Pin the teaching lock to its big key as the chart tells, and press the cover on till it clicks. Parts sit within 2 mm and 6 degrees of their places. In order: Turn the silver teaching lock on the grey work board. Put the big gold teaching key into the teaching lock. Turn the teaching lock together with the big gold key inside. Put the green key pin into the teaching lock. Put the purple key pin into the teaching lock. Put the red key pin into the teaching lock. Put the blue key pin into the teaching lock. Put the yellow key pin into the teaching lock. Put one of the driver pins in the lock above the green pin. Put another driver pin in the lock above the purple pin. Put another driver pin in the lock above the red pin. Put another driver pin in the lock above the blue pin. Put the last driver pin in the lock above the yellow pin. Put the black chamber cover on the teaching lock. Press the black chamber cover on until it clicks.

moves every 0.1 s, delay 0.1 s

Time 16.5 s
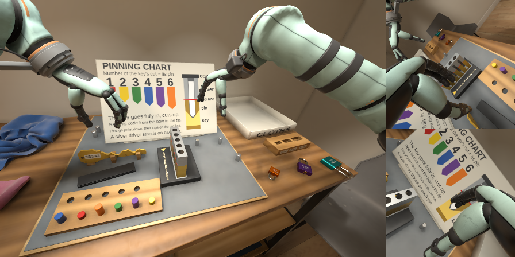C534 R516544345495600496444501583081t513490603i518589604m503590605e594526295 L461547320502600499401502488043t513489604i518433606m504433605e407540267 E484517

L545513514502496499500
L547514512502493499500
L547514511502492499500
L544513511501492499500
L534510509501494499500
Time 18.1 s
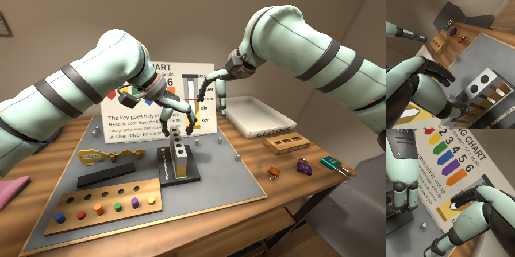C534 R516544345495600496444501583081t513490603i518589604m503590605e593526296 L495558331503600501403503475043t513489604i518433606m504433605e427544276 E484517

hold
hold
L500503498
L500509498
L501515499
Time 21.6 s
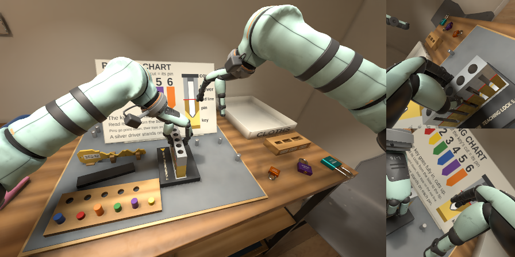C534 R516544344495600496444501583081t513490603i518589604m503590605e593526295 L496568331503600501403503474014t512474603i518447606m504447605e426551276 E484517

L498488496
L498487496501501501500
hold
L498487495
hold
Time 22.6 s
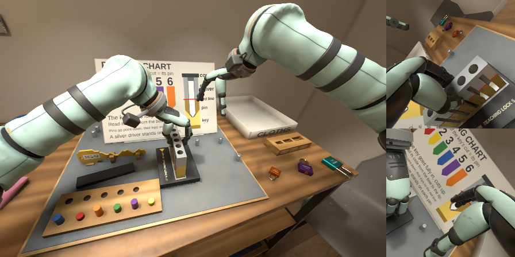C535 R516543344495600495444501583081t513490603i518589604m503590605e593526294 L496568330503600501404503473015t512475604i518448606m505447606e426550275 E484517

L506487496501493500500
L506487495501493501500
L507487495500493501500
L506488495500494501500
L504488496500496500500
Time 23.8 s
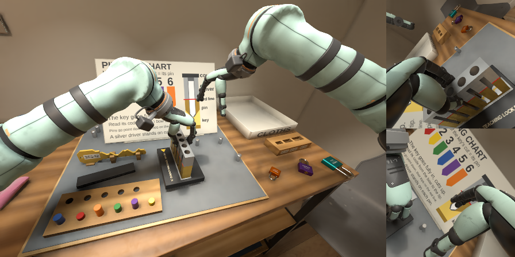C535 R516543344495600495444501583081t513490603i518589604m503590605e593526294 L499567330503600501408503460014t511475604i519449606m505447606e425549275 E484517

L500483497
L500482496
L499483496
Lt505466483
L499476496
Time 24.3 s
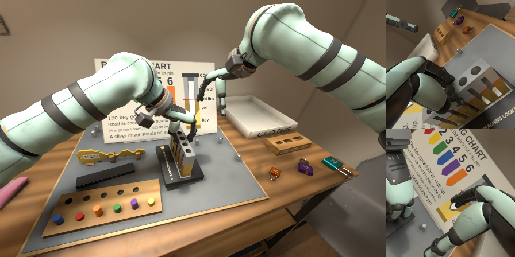C535 R516543344495600495444501583081t513490603i518589604m503590605e593525294 L499565330503600501409503460014t512475604i519449606m505447606e425548275 E484517

hold
hold
R511496501500497498500 L500489496500497502500
R520495506500495497500 L500488497500493501500
R515495503500496498500 L500487497500489501500
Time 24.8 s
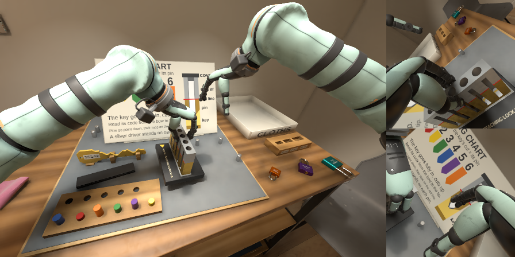C535 R521543346497600495441503580081t513490603i518589604m503590605e595526293 L499562330503600501411503455015t511476604i519449606m505447606e426546274 E484517

L501487496500486501500
R500496496501500500500 L501487496500485501500
L500487496500484501500
L501488497500484501500
L501488497500485501500
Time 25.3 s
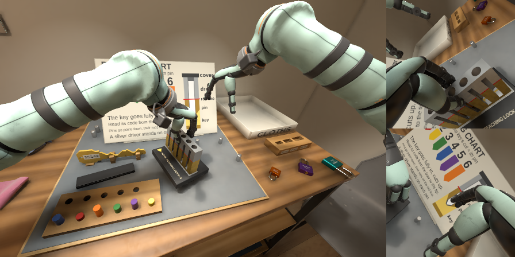C535 R522543346498600495440503580081t513490603i518589604m503590605e596526293 L500563330502600502427503431015t512476604i519449606m505447606e424542274 E484517

L501487497500484501500
L501487497500484501500
L501487496500485501500
L501487496500484501500
L501487497500484501500
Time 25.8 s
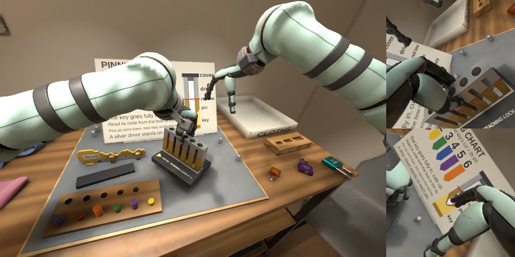C535 R522543346498600495440503580081t513490603i518589604m503590605e595526293 L501563330501600503451503413015t511476604i519449606m505447606e425536273 E484517

L501487497499484501500
L501487497500484501500
L501487497500485501500
L501487497500485500500
L500487497500484500500
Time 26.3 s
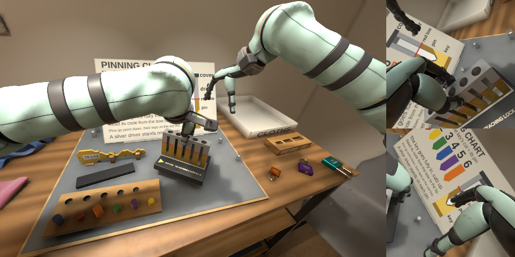C535 R522543346498600495440503580081t513490603i518589604m503590605e595526293 L502563331500600503480503402015t512476604i519449606m505447606e430530273 E484517

L500487496499484501500
L501487496499484501500
L501487497500484500500
L501487497500484500500
L501487497500485500500
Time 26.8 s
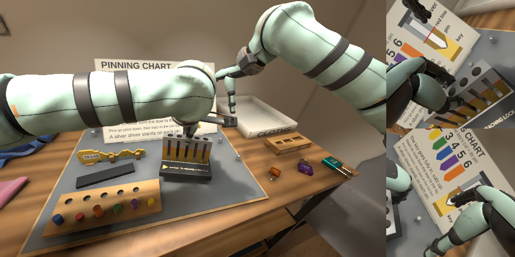C535 R522543346498600495440503580081t513490603i518589604m503590605e595526293 L503564331499600502511502401015t512476604i519449606m505447606e437524273 E484517

L501487497500487500500
L500488496500491500500
L499489496499495501500
L500491495499498500500
L499491495
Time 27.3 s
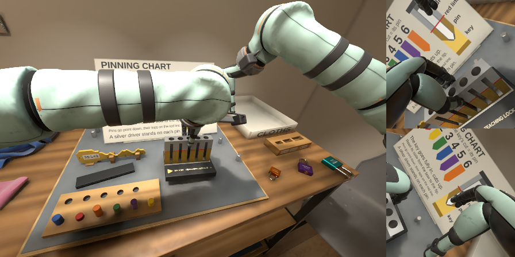C535 R522543346498600495440503580081t513490603i518589604m503590605e595526293 L503565331498600502525503403015t512476604i519449606m505447606e442522272 E484517

L499490493
L500491492
L500491493
L500492493
L500493494
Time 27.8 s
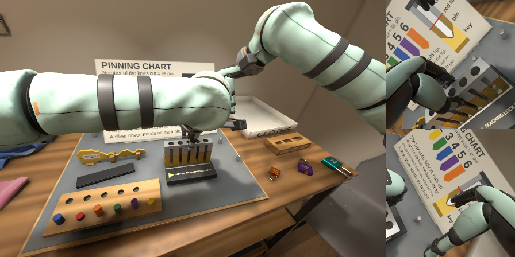C535 R522543347498600495440503580081t513490603i518589604m503590605e595526294 L503567329498600503526503403016t512477605i518449606m505448606e441522273 E484517

L500493496
L499493498
L499494498
hold
hold
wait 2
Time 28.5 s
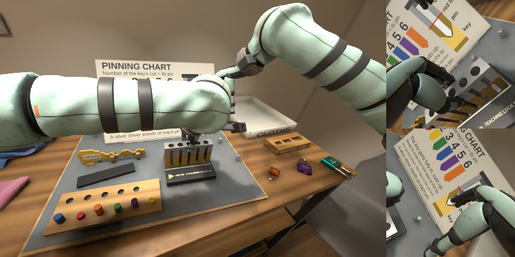C534 R522543347498600495440503580081t513490603i518589604m503590605e595527294 L503567329498600503526503403016t512477605i518449606m505448605e441522273 E484517

R499496497
hold
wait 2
L499488498500500501500
hold
hold
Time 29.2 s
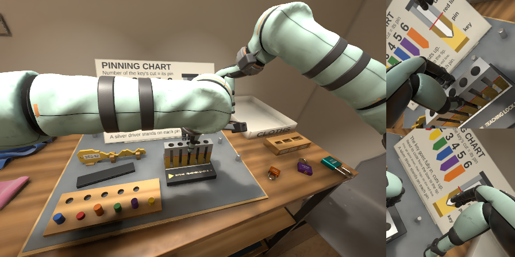C535 R522543347498600495440503580081t513490603i518589604m503590605e595526294 L503567329497600504525504403016t512477605i518449606m505448605e441522273 E484517

hold
L499487496500500501500
hold
L499488497
hold
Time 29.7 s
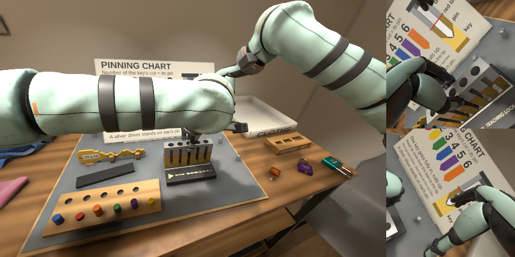C535 R522542346498600495440503580081t513490603i518589604m503590605e595526293 L503566328496600504525505403016t512477605i518449606m505448606e441521272 E484517

hold
L499487496500500501500
hold
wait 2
L499499497500500498500t503476491i498516493m499507496
L499503497499500497500t500496499i500503499m500501499
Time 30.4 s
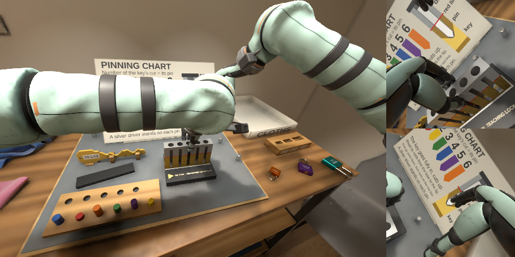C535 R522542346498600495440503580081t513490603i518589604m503590605e595526293 L503567328495600505525506403016t512477605i518449606m505448605e441521272 E484517

L499503498497500497500t501500500i501499500m500499501
Lt500502500i501499500m501499500
Lt500502500i500498500m500498500
L500502498t500502500i500498500m500497500
Lt501505500i500493500m500493500
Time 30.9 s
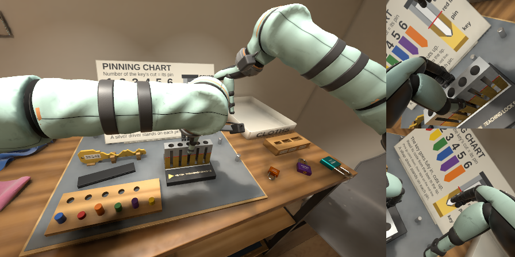C534 R522543347498600495440503580081t513490603i518589604m503590605e595527295 L503568329499600503526503403022t512481605i519446606m505445605e441523274 E484517

Lt501508500i499490500m500491500
Lt501505500m499494500
Lt500501500
Li500499500
hold
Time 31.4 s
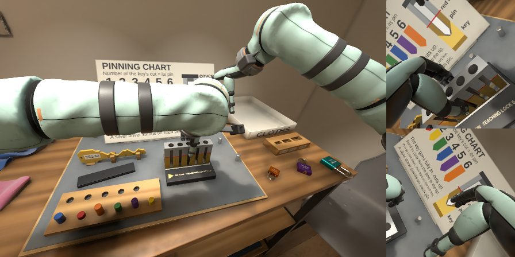C534 R522543347498600495440502580081t513490603i518589604m503590605e595527295 L503569329499600502525503403037t513486605i518436606m504437606e441524274 E484517

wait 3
L499498499
hold
L499499498
L499496498
L499490498
L498483498
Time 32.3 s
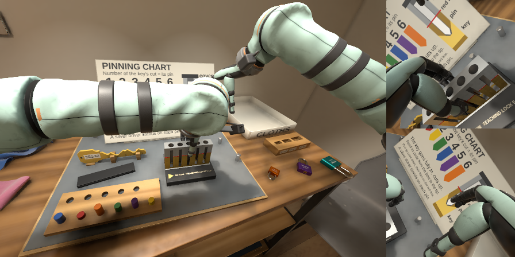C534 R522543347498600495440502580081t513490603i518589604m503590605e595527295 L503567329499600502526503403037t513486605i518436606m504437606e440523274 E484517

L494477498
L484477499
L468485500
L455492500499500499500
L448496500
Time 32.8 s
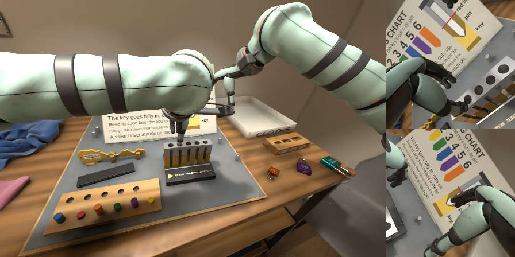C534 R521543347498600495440502580081t513490603i518589604m503590605e595527295 L490559330500600502525502403036t513486605i518436606m504437606e429520271 E484517

L447500500499500500500
L448505499
L450511499499500500500
L451518500
L452522500498499500500
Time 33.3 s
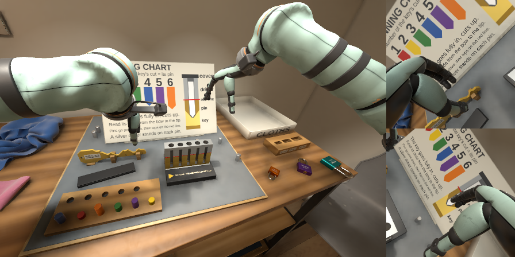C534 R522543347498600495440502580081t513490603i518589604m503590605e595527295 L462565330500600501525501403036t513486605i518436606m504437606e406526263 E484517

L453522500
L458520499499500500500
L469515499
L481508499
L492502499
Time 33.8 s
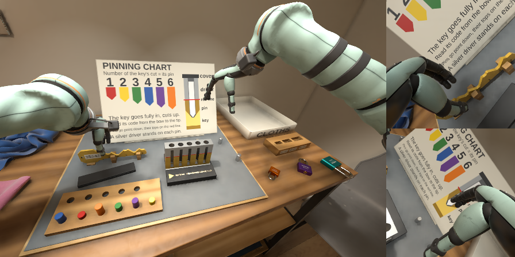C534 R522542347498600495440502580081t513490603i518589604m503590605e595527295 L442575330501600499526499403036t513486605i518436606m504437606e394534256 E484517

hold
hold
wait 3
R500498498 L501499499
hold
L501498499
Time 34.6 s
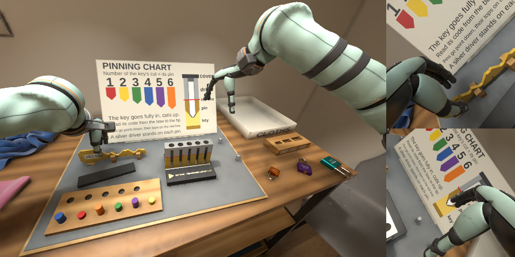C534 R522542347498600495440502580081t513490603i518589604m503590605e595527295 L442575331500600499526499403036t513486605i518436606m504437606e394534256 E484517

hold
hold
L500502499t500497500i500504500m500502500
L500507499t500494500i500507500m500506500
L500513499t500494500i500507500
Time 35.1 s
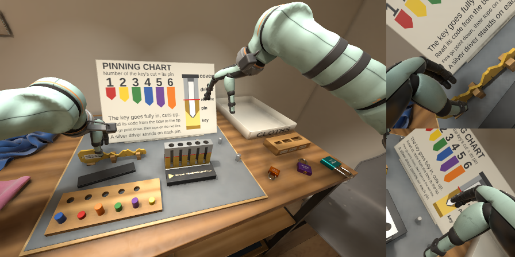C534 R522542347498600495440502580081t513490603i518589604m503590605e595527295 L442577331500600499526499403031t513483605i518440606m504439606e394535256 E484517

L500516500t500494500m500505500
L500514500501500500500t500495499i500505499m500502499
L500509499t501487496i499509497m500505498
L500503499t500499500i500500499m500501500
Li500497501
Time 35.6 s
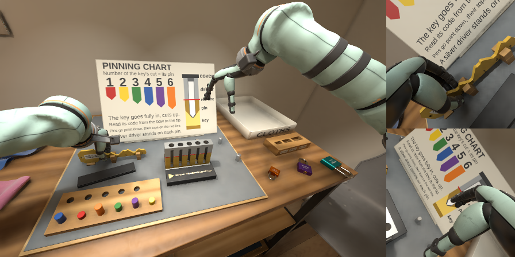C534 R522542347498600495440502580081t513490603i518589604m503590605e595527295 L442584331500600500526500403012t513472603i517449604m504446604e393539256 E484517

hold
hold
Lt500498500i500503500m500503500
Lt500495500i500506500m500505500
Lt500495500i500506500m500505500
Lt500495500i500506500m500505500
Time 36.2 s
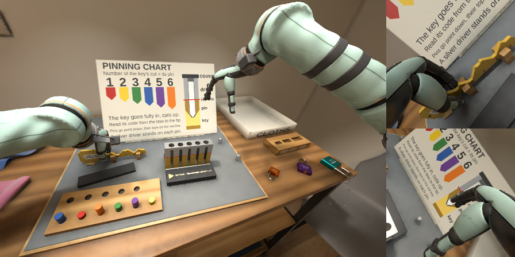C534 R522542347498600495440502580081t513490603i518589604m503590605e595527295 L442584331500600500526500403012t513473605i518448606m504448605e393539256 E484517

Lt500495500i500507500m500505500
Lt500495500i500507500m500506500
Lt500495500i500506499m500506500
Lt500497499m500501499
Lt501491496i499507497m500501498
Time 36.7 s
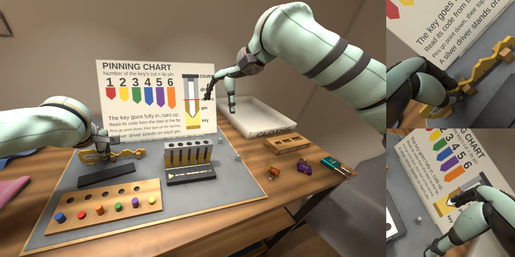C534 R522542347498600495440502580081t513490603i518589604m503590605e595527295 L442584331500600500526500403002t513469605i518455606m503455606e393539256 E484517

Lt501485494i499510496m500503497
Lt501484494i499511496m500504498
Li499511495
Li498512495
hold
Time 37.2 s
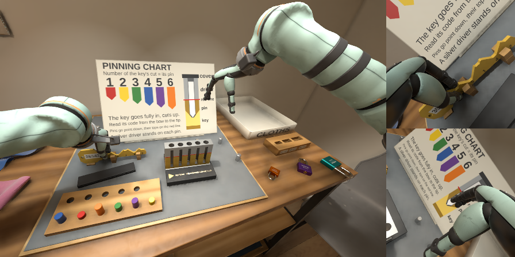C534 R522542347498600495440502580081t513490603i518589604m503590605e595527295 L442584331500600500526500403000t513468604i519456606m503455605e393539256 E484517

hold
L500495498
L500490498
L500485499
L500481499
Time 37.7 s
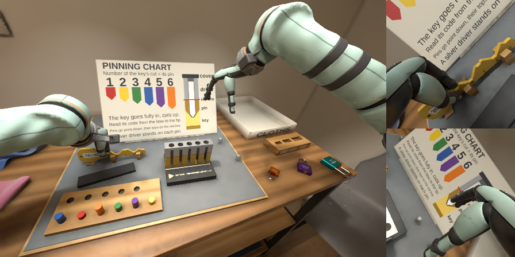C534 R522542347498600495440502580081t513490603i518589604m503590605e595527295 L442581331500600500526500403000t513468604i517455606m503455605e393537256 E484517

L500478498
L501478497
L507486492501501501500
L515498485502501501500
L524508477503501501500
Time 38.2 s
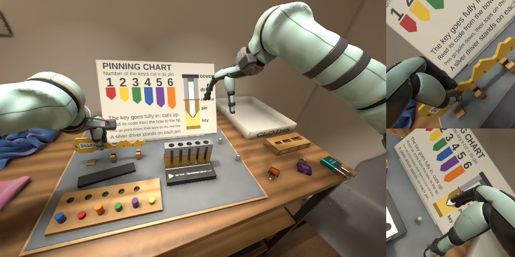C534 R522542347498600495440502580081t513490603i518589604m503590605e595527295 L445573329500600501525501403000t512468604i517456606m503454605e394533256 E484517

L529515471504501501500
L525513475504501501500
L516509483
L508504491500501500500
hold
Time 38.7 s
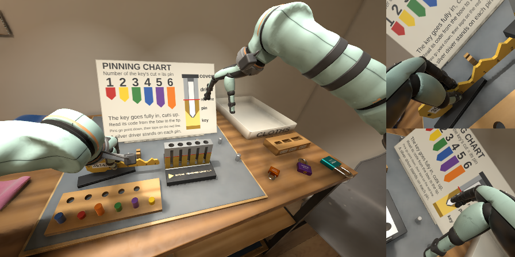C534 R522542347498600495440502580081t513490603i518589604m503590605e595527295 L456580318498600507523507403000t512468604i517456606m503454605e396533257 E484517

hold
hold
L502498499501499499500
L504498499501498498500
L505499500501498498500
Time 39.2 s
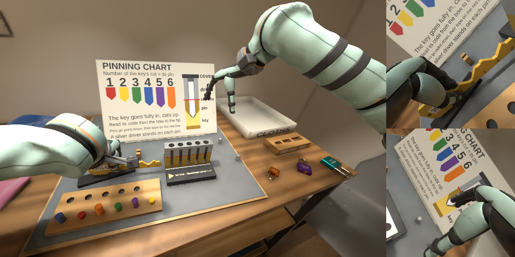C534 R522542347498600495440502580081t513490603i518589604m503590605e595527295 L457580318499600507524507403000t512468604i517456606m503454605e396533258 E484517

L504499500
L504498500
L504498499
L503498499
L502498499
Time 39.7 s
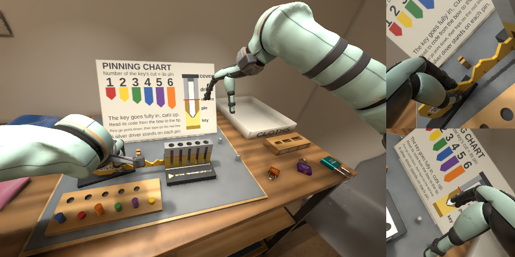C534 R522542347498600495440502580081t513490603i518589604m503590605e595527295 L460580318500600508525507404000t512468604i517456606m503454605e398533259 E484517

hold
hold
L502498499
L505498500
L508499501501499500500
L510499502
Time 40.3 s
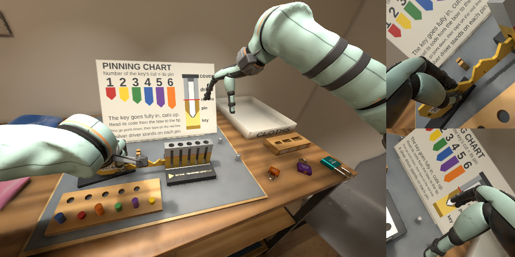C534 R522542347498600495440502580081t513490603i518589604m503590605e595527295 L462580319500600508525508404000t512468604i517456606m503454605e400533261 E484517

L514498502
L517498502
L518498503
L519498504
L519499503
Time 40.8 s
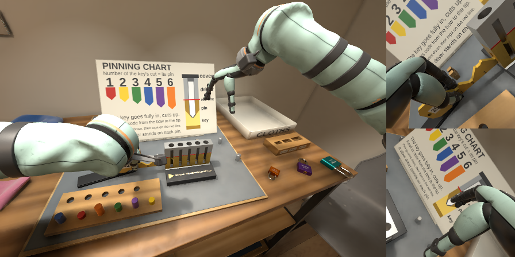C534 R522542347498600495440502580081t513490603i518589604m503590605e595527295 L470580321500600508526508404000t512468604i517456606m503454605e408532266 E484517

L519499503
L519498503
L518498503
L514498502
L509498501
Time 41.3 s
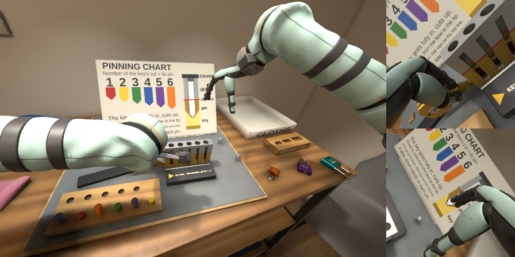C534 R522542347498600495440502580081t513490603i518589604m503590605e595527295 L481580323500600508526508404000t512468604i517456606m503454605e417532271 E484517

hold
hold
hold
hold
Lt502489496i500509497m500503499
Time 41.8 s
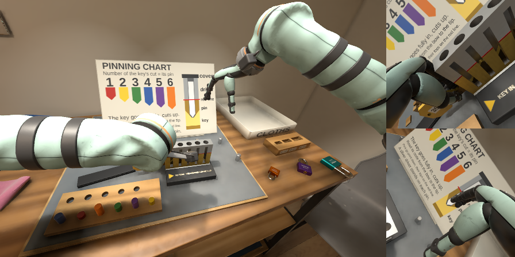C534 R522542347498600495440502580081t513490603i518589604m503590605e595527295 L482580324500600508526508404000t512468604i517456606m503454605e418532271 E484517

Lt501496499i500503499m500501500
Lt500501500i499500500m500499500
Lt500501500i499499500
Lt500501500i500498500m500498500
Lt500502500i500497500m500497500
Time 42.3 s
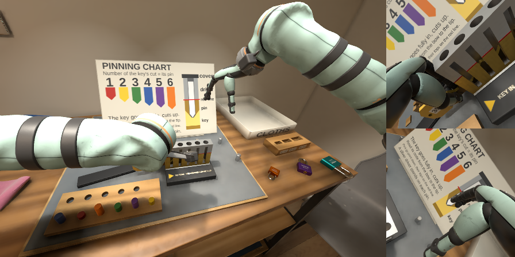C534 R522542347498600495440502580081t513490603i518589604m503590605e595527295 L482580324500600509526508404004t512470605i517454606m503453605e418532271 E484517

Lt500505500i500493499m500494500
Lt500506500i500493499
Lt500503500
hold
hold
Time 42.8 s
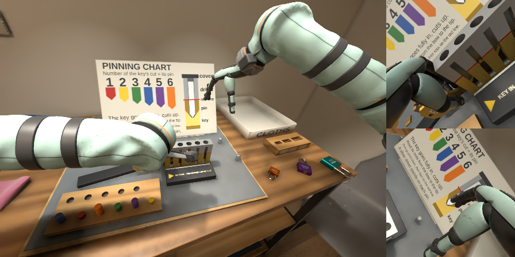C534 R522542347498600495440502580081t513490603i518589604m503590605e595527295 L482580324500600509526508404016t512475605i517446605m503447605e418532271 E484517

L497498498499501500500
L492497497498501500500
L485496495497501500500
L480495494495502500500
L482496495495502500500
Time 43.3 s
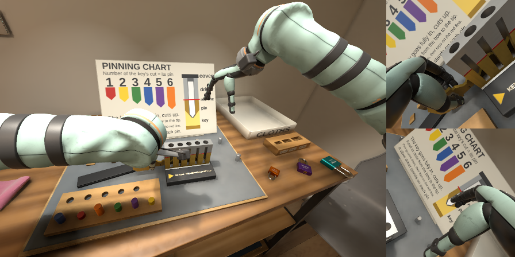C534 R522542347498600495440502580081t513490603i518589604m503590605e595527295 L476579322500600504524503403016t512475605i517446605m503447605e412531269 E484517

L488497496496501500500
L494497498
hold
hold
hold
Lt500496500i500503500m500503500
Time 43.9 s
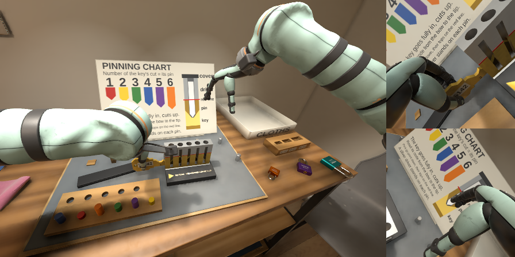C534 R522542347498600495440502580081t513490603i518589604m503590605e595527295 L473579322500600500523500403016t512475605i517446605m503447605e410531267 E484517

Lt500494500i500505500m500505500
Lt500494500m500505500
Lt500494500i500505500m500506500
Lt500494500i500505500m500506500
Lt500497500i500505500m500504500
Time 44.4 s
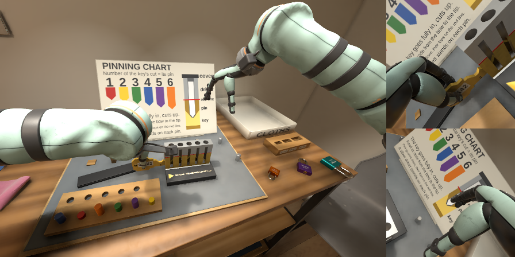C534 R522542347498600495440502580081t513490603i518589604m503590605e595527295 L473579322500600500523500403003t512468605i517453606m503453606e410531267 E484517

Lt500500499i500506500m501500499
Lt501491497i500503498m501504498
Lt502485495i500506497m501505498
Lt502481493i500508496m500506497
Lm500507497
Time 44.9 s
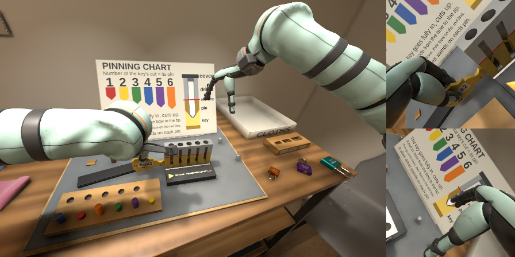C534 R522542347498600495440502580081t513490603i518589604m503590605e595527295 L473579322500600500523500403000t513467605i518454605m504454606e410531267 E484517

Li499509496
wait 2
L502498499
L506498500
L511498502
L514498502
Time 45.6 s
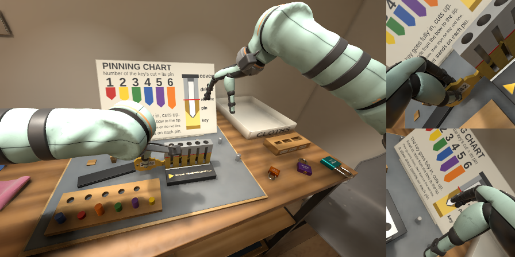C534 R522542347498600495440502580081t513490603i518589604m503590605e595527295 L476579322500600500523500403000t512467605i518454605m503454606e413531269 E484517

L514499502
L510499501
L506498500
L505499500
hold
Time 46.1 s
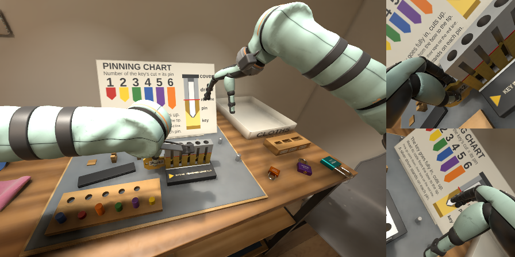C534 R522542347498600495440502580081t513490603i518589604m503590605e595527295 L481579323500600500523500403000t511467605i518454605m503454606e418531271 E484517

Lt505483493m501507496
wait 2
Lt502491497i500505498m500504498
Lt499500500i500500501m499500500
Lt500501500i500499500m500499500
Lt500501500i500498500m500498500
L500498499t501501500i500498499m500498500
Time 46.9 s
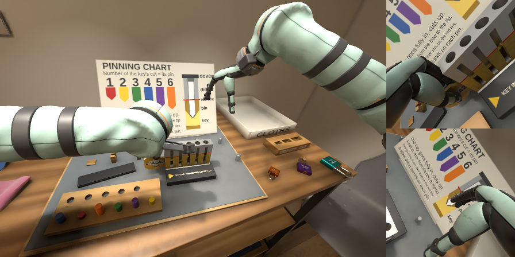C534 R522543347498600495440502580081t513490603i518589604m503590605e595527295 L481579323500600500523500403003t511469605i518453606m503453606e418531271 E484517

Lt501502500i500497500m500497500
Lt501508500i500492500m500492500
Lt501512499i500487500m500488499
Lt501516499i500484500m500485499
Lt501511500i500490500
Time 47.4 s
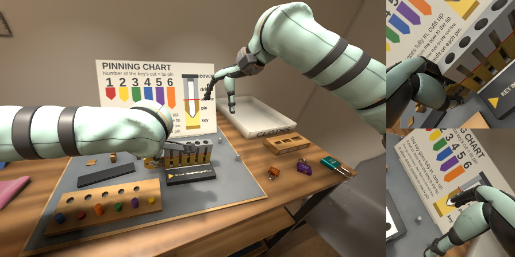C534 R522542347498600495440502580081t513490603i518589604m503590605e595527295 L482578323500600500523500403023t512478605i518442605m503442605e418531271 E484517

Li500495500
hold
hold
hold
L499496498
L499492498
